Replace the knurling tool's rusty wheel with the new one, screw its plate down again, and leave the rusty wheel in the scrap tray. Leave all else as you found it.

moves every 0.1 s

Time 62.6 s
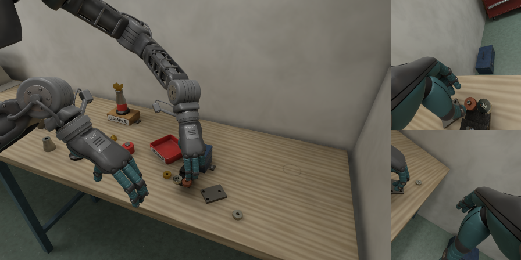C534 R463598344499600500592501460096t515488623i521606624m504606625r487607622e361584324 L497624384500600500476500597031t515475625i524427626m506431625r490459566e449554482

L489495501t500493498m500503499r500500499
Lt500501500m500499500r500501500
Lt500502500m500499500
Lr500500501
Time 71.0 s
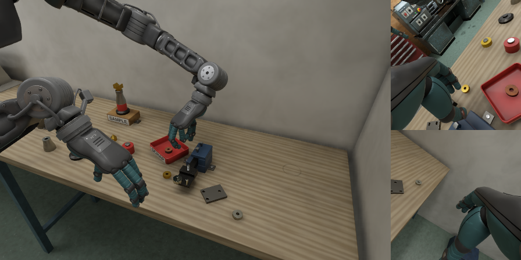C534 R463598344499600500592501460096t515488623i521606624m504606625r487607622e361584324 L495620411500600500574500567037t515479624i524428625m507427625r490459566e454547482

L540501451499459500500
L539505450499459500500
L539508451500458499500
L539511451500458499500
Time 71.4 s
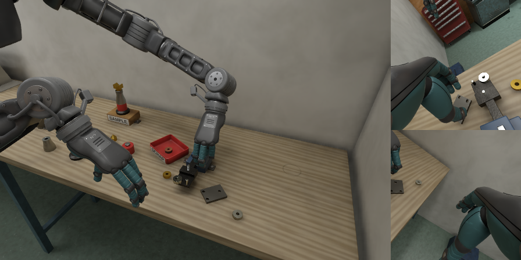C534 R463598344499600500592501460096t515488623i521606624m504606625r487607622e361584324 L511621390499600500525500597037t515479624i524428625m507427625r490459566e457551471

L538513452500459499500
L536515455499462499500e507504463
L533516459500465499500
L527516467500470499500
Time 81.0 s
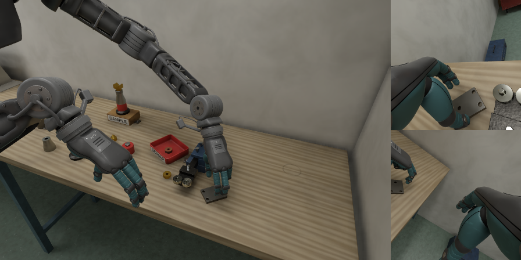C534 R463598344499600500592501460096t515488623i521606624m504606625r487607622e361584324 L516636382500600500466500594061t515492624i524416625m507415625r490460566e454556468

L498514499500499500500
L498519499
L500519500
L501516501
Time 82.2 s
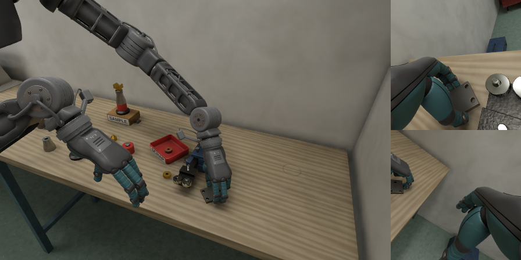C534 R463598344499600500592501460096t515488623i521606624m504606625r487607622e361584324 L516645381500600500466500594050t515487624i523422625m507422625r490460566e453559463

Lt501485499i500507499m499505499r500500497
Lt501484498r500500497
Lt501484498i500508499m500507498r500500497
Li499508499r500500497
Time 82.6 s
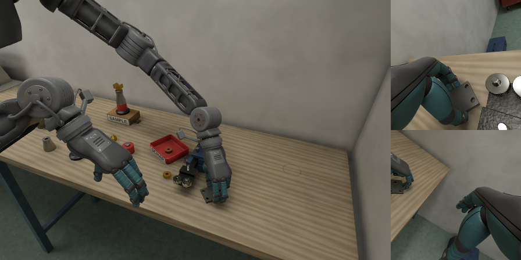C534 R463598344499600500592501460096t515488623i521606624m504606625r487607622e361584324 L516645382500600500465500594047t515486624i524423625m506423625r490460562e453559463

Lr500500497
Lr500500497
hold
L499501501t500484498r500499498
L499497501
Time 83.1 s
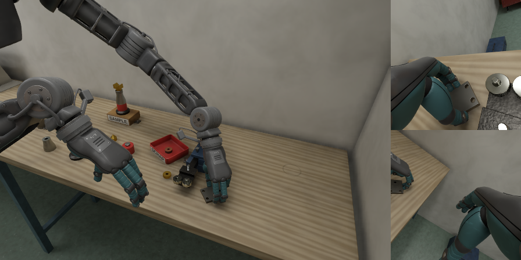C534 R463598344500600500592501460096t515488623i521606624m504606625r487607622e361584324 L516645382500600500466500594047t515486624i524423625m507423625r490460558e453559463

L499490501500498500500
L499481500500492500500r500499499
L498473500499486500500
L493468502499481500500e497491527
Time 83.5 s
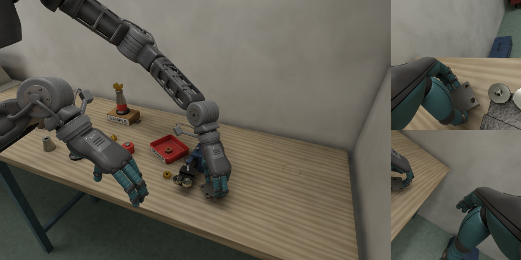C534 R463598344500600500592501460096t515488623i521606624m504606625r487607622e361584324 L515639382500600500456500590047t514485624i524423625m507423625r490458557e453557468

L488467504500478500500r500499499e493494527
L484469506500477500500e489499525
L480474508499477500500e485504522
L475481511500477500500e482506520
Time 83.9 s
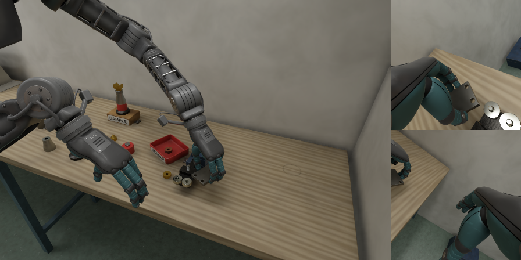C534 R463598344499600500592501460096t515488623i521606624m504606625r487607622e361584324 L509626385500600500431500572047t514485624i524423625m507423625r490457556e449556479

L472486511500477501500
L472493510500479501500
L475499510500482500500
L481505508500485500500
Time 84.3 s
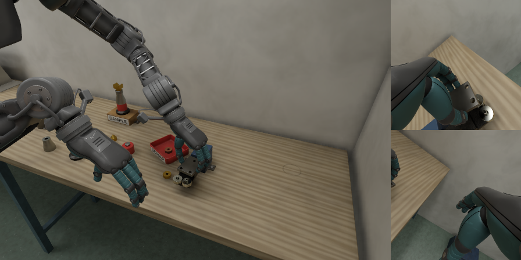C534 R463598344499600500592501460096t515488623i521606624m504606625r487607622e361584324 L499623389500600500413500549047t514485624i524423625m507423625r490457556e441560485

L487507505500488500500
L494505502
L498501501500498500500
Lt502484498m499507499
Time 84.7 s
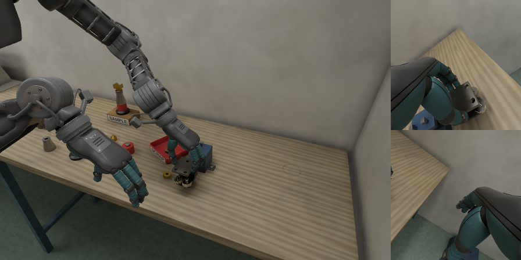C534 R463598344499600500592501460096t515488623i521606624m504606625r487607622e361584324 L495625391500600500408500539047t514485624i524424625m507423625r490457556e438562485

hold
hold
L501501499500499500500
L502501499500498500500
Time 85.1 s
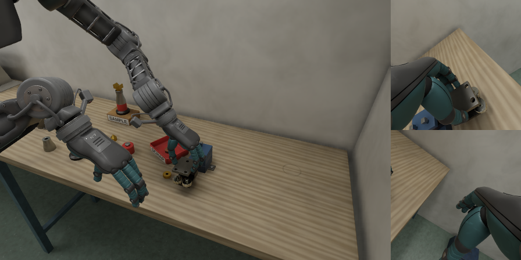C534 R463598344499600500592501460096t515488623i521606624m504606625r487607622e361584324 L495625391500600500408500539047t515485624i524423625m506423625r490457556e438562485

L501502499
L501502500
L500503500
L500502500
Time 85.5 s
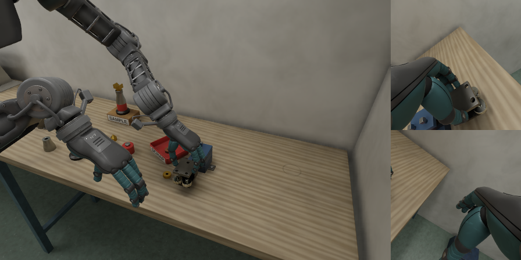C534 R463598344499600500592501460096t515488623i521606624m504606625r487607622e361584324 L496626391500600500407500537047t515485624i524423625m506423625r490457556e438563484

L500502500
hold
L500503500
L500505500
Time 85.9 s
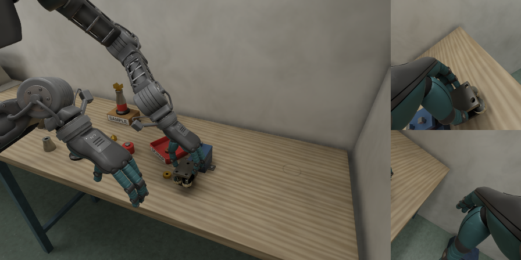C534 R463598344499600500592501460096t515488623i521606624m504606625r487607622e361584324 L496627391500600500407500537047t515485624i524423625m506423625r490457556e438563484

L500506500
L500505500
L500505500
L500506500
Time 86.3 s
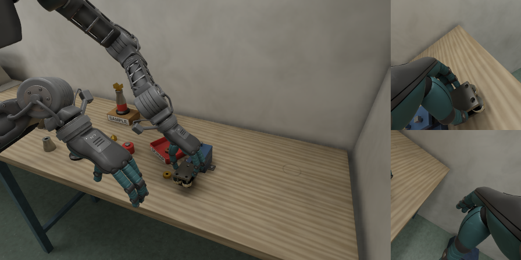C534 R463598344499600500592501460096t515488623i521606624m504606625r487607622e361584324 L496630391500600500407500537047t515485624i524423625m506423625r490457556e437564483

L500506500
L500504500
hold
L500500500
Lt500485498i500508499
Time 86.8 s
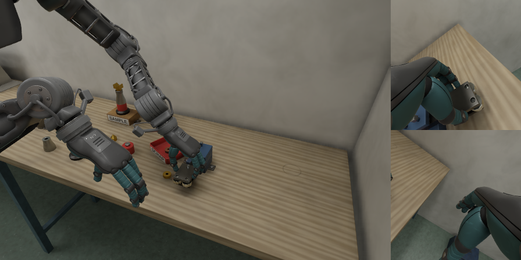C534 R463598344499600500592501460096t515488623i521606624m504606625r487607622e361584324 L496632391500600500407500537047t515485624i524423625m506423625r490457556e437565483

hold
hold
hold
Le492507497
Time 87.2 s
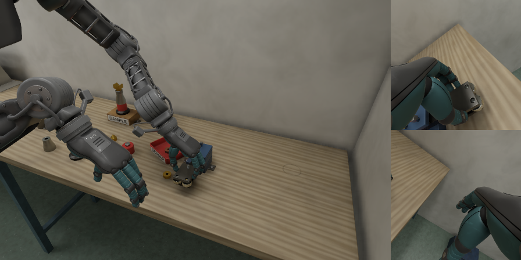C534 R463598344499600500592501460096t515488623i521606624m504606625r487607622e361584324 L496632391500600500407500537047t514485624i524423625m506423625r490457556e437565483

Le483515493
L499499499e477519490
L500499499e475520488
Le475519486
